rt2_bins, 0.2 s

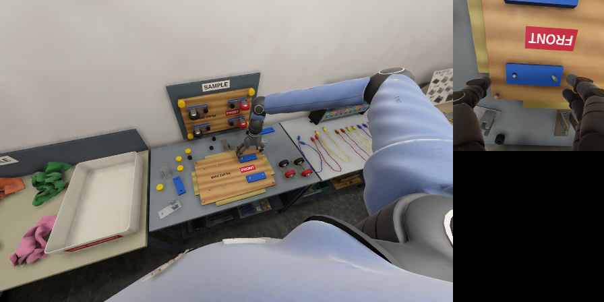R 678 -299 68, 2 1 -100, -6 100 1, 134, tips 0 -80 177, 15 77 178, -15 77 178. Camera 131 -23 864, 60 -13 -79, -22 -98 0

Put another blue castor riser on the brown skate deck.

0 146 101 143 127 128 130 25 128 128 128 128 128 128 128 128 128
